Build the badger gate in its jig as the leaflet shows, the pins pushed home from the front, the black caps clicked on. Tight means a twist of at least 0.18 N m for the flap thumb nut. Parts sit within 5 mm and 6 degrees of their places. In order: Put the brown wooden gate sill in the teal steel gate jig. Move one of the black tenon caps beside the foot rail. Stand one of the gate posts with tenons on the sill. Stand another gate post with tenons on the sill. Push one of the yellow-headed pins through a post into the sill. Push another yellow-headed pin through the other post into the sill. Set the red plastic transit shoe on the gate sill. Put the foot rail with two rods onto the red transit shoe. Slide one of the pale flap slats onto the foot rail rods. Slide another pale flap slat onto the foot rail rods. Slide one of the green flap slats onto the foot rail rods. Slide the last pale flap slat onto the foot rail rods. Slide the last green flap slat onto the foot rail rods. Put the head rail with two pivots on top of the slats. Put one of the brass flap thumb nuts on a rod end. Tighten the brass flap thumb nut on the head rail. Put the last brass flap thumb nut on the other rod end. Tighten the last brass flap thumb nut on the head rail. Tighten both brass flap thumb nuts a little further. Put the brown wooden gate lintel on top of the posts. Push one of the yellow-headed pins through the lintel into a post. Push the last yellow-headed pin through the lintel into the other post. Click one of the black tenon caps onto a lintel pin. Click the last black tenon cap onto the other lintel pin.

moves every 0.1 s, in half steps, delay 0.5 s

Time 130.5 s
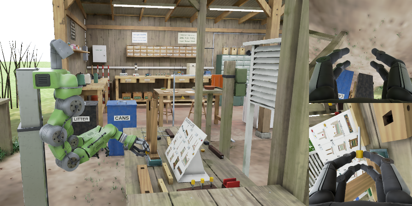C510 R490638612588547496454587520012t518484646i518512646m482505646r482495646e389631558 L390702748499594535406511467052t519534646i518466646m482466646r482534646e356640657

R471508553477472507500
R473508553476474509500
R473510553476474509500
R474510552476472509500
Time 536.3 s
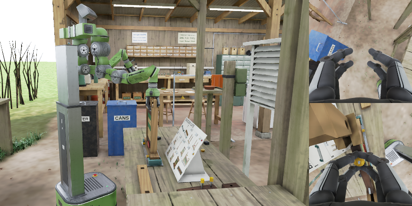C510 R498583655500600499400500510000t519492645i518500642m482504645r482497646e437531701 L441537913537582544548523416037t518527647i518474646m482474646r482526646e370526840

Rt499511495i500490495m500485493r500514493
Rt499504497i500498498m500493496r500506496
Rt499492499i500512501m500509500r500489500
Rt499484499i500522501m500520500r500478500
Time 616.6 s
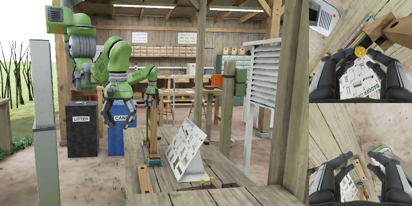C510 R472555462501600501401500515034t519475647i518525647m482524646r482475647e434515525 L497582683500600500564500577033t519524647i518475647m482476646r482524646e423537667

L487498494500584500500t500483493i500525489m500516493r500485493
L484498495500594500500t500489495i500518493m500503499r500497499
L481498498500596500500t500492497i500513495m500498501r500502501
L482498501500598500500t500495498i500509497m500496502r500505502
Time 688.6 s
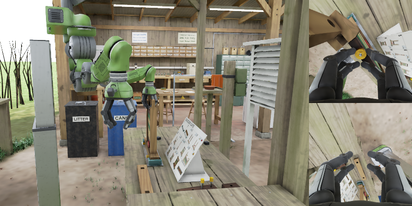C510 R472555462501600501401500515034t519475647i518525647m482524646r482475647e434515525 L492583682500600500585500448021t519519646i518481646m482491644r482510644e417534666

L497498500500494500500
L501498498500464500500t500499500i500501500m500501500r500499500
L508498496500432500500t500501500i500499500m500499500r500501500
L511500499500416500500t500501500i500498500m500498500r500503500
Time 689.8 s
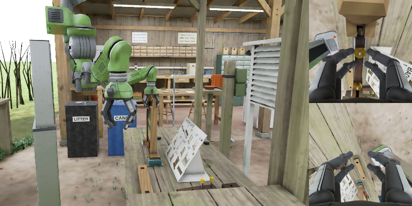C510 R472555462501600501401500515034t519475647i518525647m482524646r482475647e434515525 L496583681500600500597500525030t518523646i518477646m482482645r482518645e421536666

hold
Lr500501500
L497500500
L497502500
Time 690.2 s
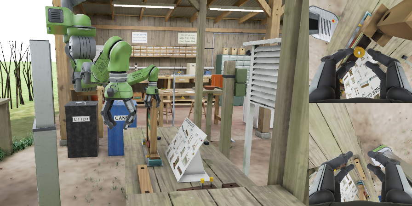C510 R472555462501600501401500515034t519475647i518525647m482524646r482475647e434515525 L498583682500600500575500566032t518524646i518475647m482478646r482521646e424537667

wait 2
Re501502498 L496500499e497494498
L494498498
hold
Lm500499500
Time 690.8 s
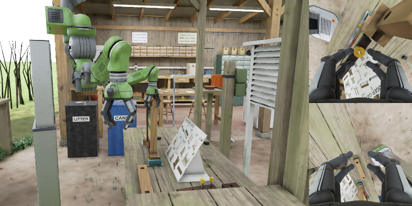C510 R472555462501600501401500515034t519475647i518525647m482524646r482475647e434515525 L497583682500600500576500566032t518524646i518475647m482477646r482523646e424537667

hold
Lt500501500r500501500
hold
L497498500
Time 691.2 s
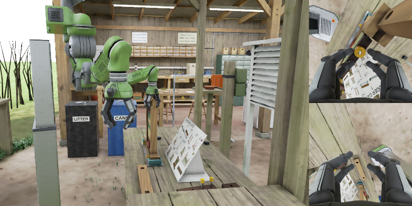C510 R472555462501600501401500515034t519475647i518525647m482524646r482475647e434515525 L497583682500600500576500566032t518524646i518475647m482477646r482523646e423536667

L498498499
hold
L497498500
Lm500499500
hold
Lt500498500i500503500m500503500r500498500
Lt500496500i500505500m500505500r500496500
Lt500496500
Lt500496500i500505500m500505500r500496500
Lt500496500i500500499m500505500r500496500
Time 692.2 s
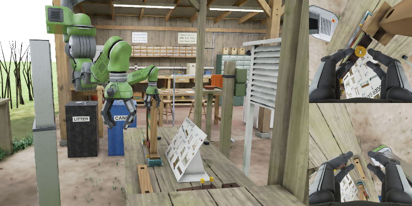C510 R472555462501600501401500515034t519475647i518525647m482524646r482475647e434515525 L497583681500600500576500565033t518525646i518475647m482476646r482524646e423537667

Lt500501500i500499500m500505500r500496500
Lm500505500r500496500
Lm500505500r500496500
Lm500505500r500496500
Lm500505500r500496500
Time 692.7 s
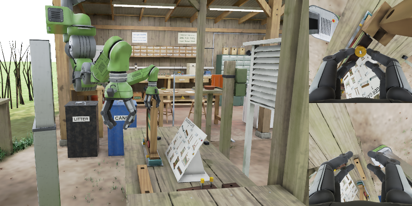C510 R472555462501600501401500515034t519475647i518525647m482524646r482475647e434515525 L497583681500600500576500565026t518521646i518479647m482481646r482520646e423537667

Lm500505500r500496500
Lm500505500r500496500
Lm500505500r500496500
Lr500496500
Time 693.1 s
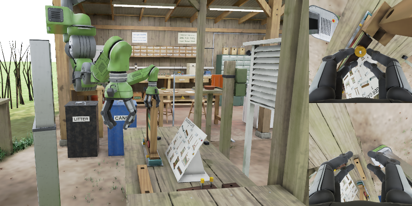C510 R472555462501600501401500515034t519475647i518525647m482524646r482475647e434515525 L497583681500600500576500565028t518522646i518478647m482487647r482516646e423537667

Lr500496500
Lr500495500
Lt500493498i500511497m500511495r500491496
Lt500480492i500530487m500529482r500473484
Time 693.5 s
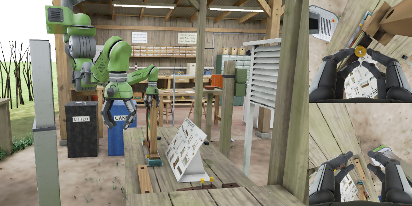C510 R472555462501600501401500515034t519475647i518525647m482524646r482475647e434515525 L497583681500600500576500565028t518522646i518478647m482492647r482511646e423537667

Lt500498500i500504499m500505498r500495498
Lt500486495i500521491m500523487r500477488
Lt500473487i500537479m500537472r500462473
Lt500467481i500545470m500544462r500455463
Li500545470
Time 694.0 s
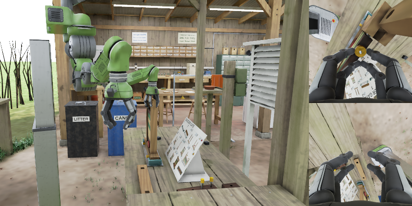C510 R472555462501600501401500515034t519475647i518525647m482524646r482475647e434515525 L497583681500600500576500565023t518520646i518480646m482495647r482507647e423537667

Li500546470m500545462
hold
hold
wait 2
L497496500
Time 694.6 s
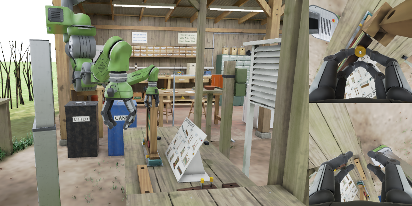C510 R472555462501600501401500515034t519475647i518525647m482524646r482475647e434515525 L497583681500600500575500566020t518517645i518481646m482496646r482505646e423537667

hold
L497496500501500498500
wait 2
L494496501500508500500
L494496501500516500500
L493496499500526500500
L493496499500530500500
L493496499500526500500
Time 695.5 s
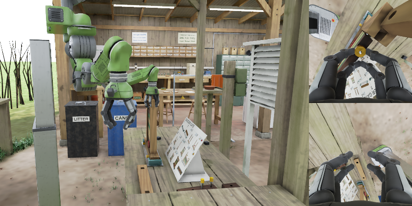C510 R472555462501600501401500515034t519475647i518525647m482524646r482475647e434515525 L497583681500600500575499566020t518517645i518481646m482496646r482505646e423537667

L493496499500520500500
L494496501501514498500
Lt500473484
L495500509502500501500t501484492i500529479m500543462r500455463
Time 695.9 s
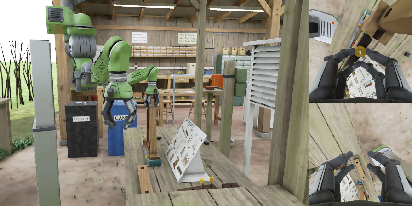C510 R472555462501600501401500515034t519475647i518525647m482524646r482475647e434515525 L497583681500600500582500558020t519517645i518481646m482496646r482505646e422537666

hold
Lt501512509i500495506m500500501r500499501
Lt501511509
Lt501508507i500498504
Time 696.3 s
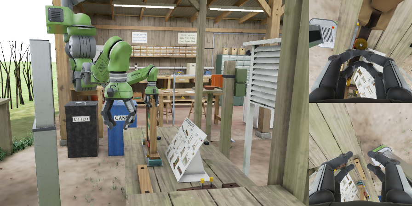C510 R472555461501600501401500516034t519475647i518525647m482524646r482475647e434515525 L496583679501600499590500544000t518503638i518497640m482496646r482505646e422536666

Lt500500502i500501502m500502499
Lt500496500i500502501
Lt500495500
Lt500492497i500511495m500514493r500485493
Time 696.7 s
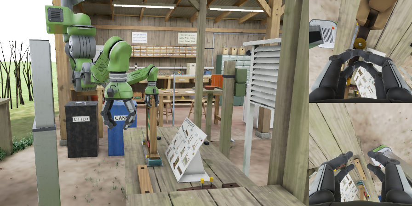C510 R472555461501600501401500515034t519475647i518525647m482524646r482475647e434515525 L497582679500600500590500544000t518501639i518495643m482496647r482506647e422536666

Lt500479488i500530482m500532479r500468479
Lt500469478i500543466m500544463r500456463
Lt500471478i500541465m500547459r500453460
Lm500547460r500454461
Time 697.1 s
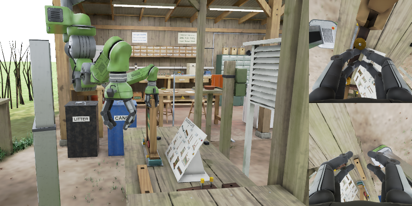C510 R472555461501600501401500515034t519475647i518525647m482524646r482475647e434515525 L497582679500600500590500544000t518509647i518494646m482494648r482507648e422536666

Lt501472479m500545462r500456462
L497502510
L499502507
L502502504
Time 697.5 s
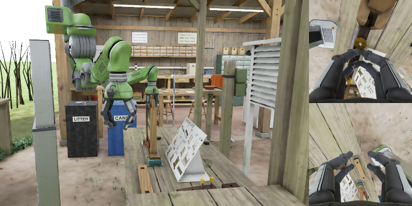C510 R472555461501600501401500515034t519475647i518525647m482524646r482475647e434515525 L497582679500600500590500544000t517503645i518497645m482495646r482504646e422536666

L503502502
L503502502
L500502503
hold
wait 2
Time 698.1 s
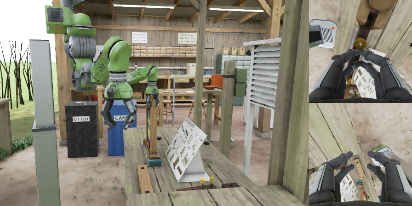C510 R472555462501600501401500515034t519475647i518525647m482524646r482475647e434515525 L497582679500600500590500544000t517503645i518497645m482495646r482504646e423536666

Li500543464
hold
hold
hold
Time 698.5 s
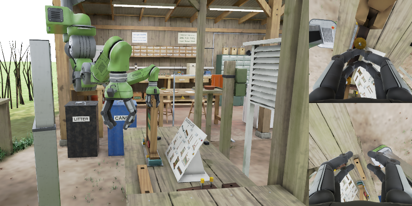C510 R472555462501600501401500515034t519475647i518525647m482524646r482475647e434515525 L498582678500600500590500544000t517503644i518496646m482495646r482504646e424535666

Lt501479486i500537472m500538471r500463471
Lt501499497i500513490m500513490r500487490
Lt501519502i500486499m500486499r500514499
Lt500524504i500479501m500479501r500521501
Lt500521504i500476503m500480502
Lt500509501i500482501m500488501
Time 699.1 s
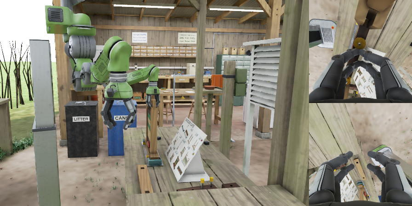C510 R472555461501600501401500515034t519475647i518525647m482524646r482475647e434515525 L498582678500600500590500544000t518502643i518495646m482495646r482504646e424535666

Li500488500
Li500498500
Li500503500
L498498499i500505500
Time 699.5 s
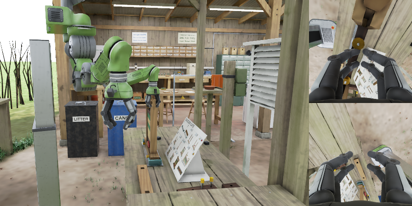C510 R472555461501600501401500515034t519475647i518525647m482524646r482475647e434515525 L498583679500600500590500544015t518517645i518486645m482486645r482514645e424535666

hold
hold
hold
hold
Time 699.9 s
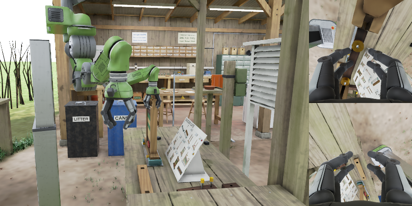C510 R472555462501600501401500515034t519475647i518525647m482524646r482475647e434515525 L498583679500600500590500544041t518526646i518469646m482474646r482525647e423535666

L496500502
hold
hold
L497492500
L497486500
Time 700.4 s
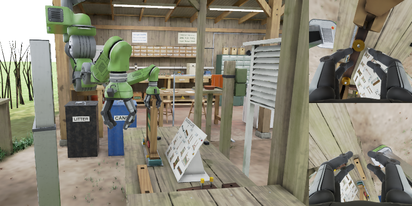C510 R472555462501600501401500515034t519475647i518525647m482524646r482475647e434515525 L498583679500600500590500544036t518526646i518474646m482474646r482525647e424535666

L497480500
L496476502
L496478502
L499482502
L497488500
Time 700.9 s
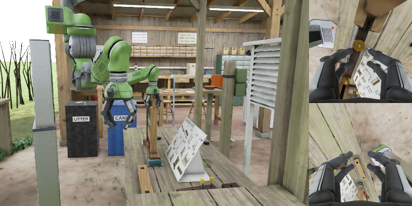C510 R472555462501600501401500515034t519475647i518525647m482524646r482475647e434515525 L498582679500600500590500544036t518526646i518474646m482474646r482525647e424535666

hold
hold
hold
L493502505500510500500t500498500i500503500m500504500r500496499
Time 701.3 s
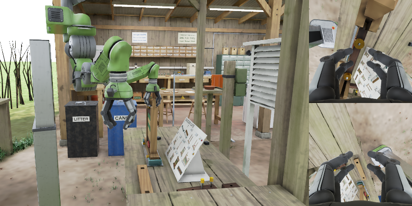C510 R472555462501600501401500515034t519475647i518525647m482524646r482475647e434515525 L498578679500600500590500544036t518526646i518474646m482474646r482526647e424533666

L489502507500520500500t500489497i500516495m500517495r500483494
L484504508500528500500t500497499i500504499m500504499r500495499
L483504509500534500500t500502501i500497501m500496501r500504501
L484508508500530500500r500509503
L488510506500522500500
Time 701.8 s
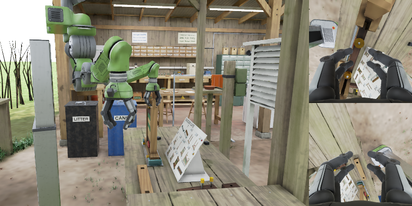C510 R472555462501600501401500515034t519475647i518525647m482524646r482475647e434515525 L498577679500600500590500544036t518526646i518474646m482474646r482526647e424532666

L492516504500512500500
L496518502501506498500
L496518502
L497514500
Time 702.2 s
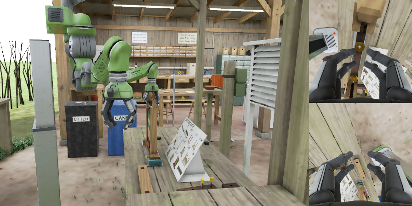C510 R472555462501600501401500515034t519475647i518525647m482524646r482475647e434515525 L496578681500600500597500525026t518522645i518480645m482481645r482519645e422533666

hold
hold
hold
L500500503498472499500
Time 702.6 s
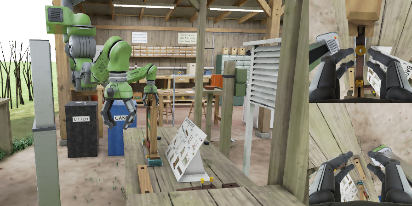C510 R472555462501600501401500515034t519475647i518525647m482524646r482475647e434515525 L494581681500600501599500514032t518524647i518476646m482476646r482524647e420534666

L506500505498444499500
L508498506500432500500
L506496505500436500500
L502498504500462500500
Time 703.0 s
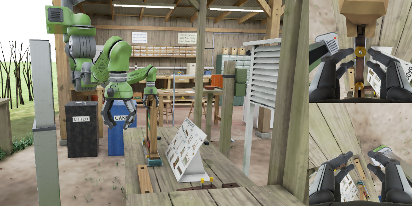C510 R472555462501600501401500515034t519475647i518525647m482524646r482475647e434515525 L494583681500600501599500514032t518524647i518476646m482476646r482524647e420535666

L499498502500486500500
Lm500505499
hold
L500500500t500498499m500506499
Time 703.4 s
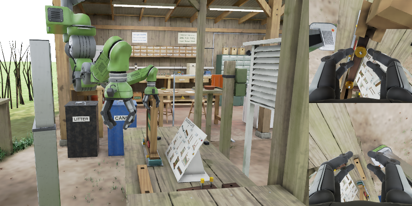C510 R472555462501600501401500515034t519475647i518525647m482524646r482475647e434515525 L496583682500600500589499546032t518524647i518476646m482475647r482524647e421536667

L503500500m500507498
L507498501m500508498
L510498500t500497499
L508498499m500509498
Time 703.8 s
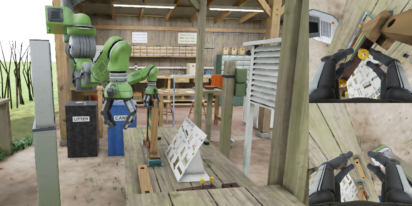C510 R472555462501600501401500515034t519475647i518525647m482524646r482475647e434515525 L496583682500600501579500561034t518526647i518476646m482472647r482524647e422537667

hold
L500498500t500495499m500509498
Lm500510498
hold
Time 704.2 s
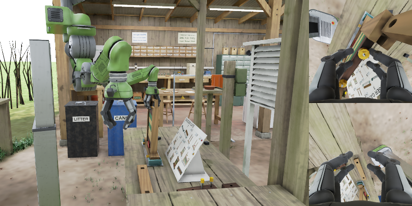C510 R472555462501600501401500515034t519475647i518525647m482524646r482475647e434515525 L497583682500600501579500561034t518526647i518476646m482472647r482524647e423536667

Lt500498500i500502500m500505499r500497500
Lt500499500i500504500m500502499r500495500
Lt500499500i500504500m500501499r500495500
Li500504500r500495500
Li500504500m500501499r500495500
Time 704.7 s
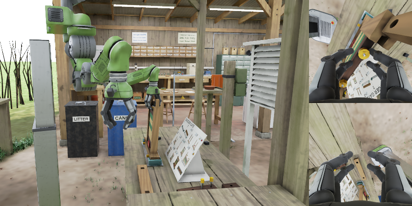C510 R472555462501600501401500515034t519475647i518525647m482524646r482475647e434515525 L499583682500600500579500561034t519526647i518476646m482473647r482524647e425536667

Li500504500m500501500r500495500
Li500504500m500501500r500495500
Li500504500m500501500r500495500
Li500504501r500495500
Li500504501r500495500
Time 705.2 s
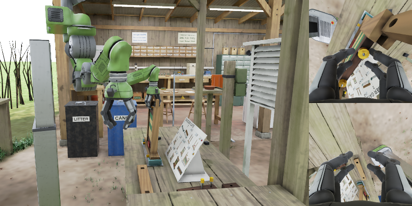C510 R472555462501600501401500515034t519475647i518525647m482524646r482475647e434515525 L499583682500600501579500561031t519526647i518480646m482471647r482519647e425536667

Li500499500r500495500
Li500499499r500495500
Lt500493498i500512495m500510497r500492496
Lt500479492i500531485m500530489r500475485
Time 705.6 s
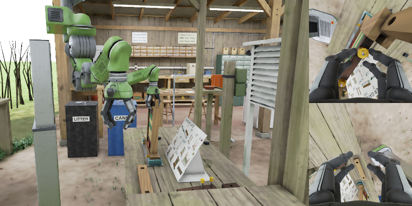C510 R472555462501600501401500515034t519475647i518525647m482524646r482475647e434515525 L499583682500600501579500561026t519526647i518484646m482469647r482513647e424536667

Lt500468484i500543471m500546477r500464471
Lt500463480i500543468m500548473r500468472
Lt500463481i500541470m500538478r500476480
Lt499477488i500530477m500539477r500474479
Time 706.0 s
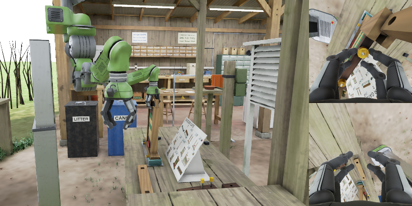C510 R472555462501600501401500515034t519475647i518525647m482524646r482475647e434515525 L499583682500600501579500561026t519526647i518484647m482469647r482507647e424536667

Li500529478
Lt500508505i500489508m500496504r500513509
Lt500509504i500491507m500500503
Lm500501502
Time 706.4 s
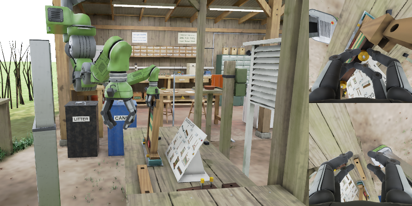C510 R472555462501600501401500515034t519475647i518525647m482524646r482475647e434515525 L498583683500600501579500561000t519511641i518504639m482482643r482491637e424536667

Lm500504500
Lt500497501i500487503m500502500r500516503
Lt500501501i500474502m500495500r500528502
Lt499505500i500469500m500491500r500533500
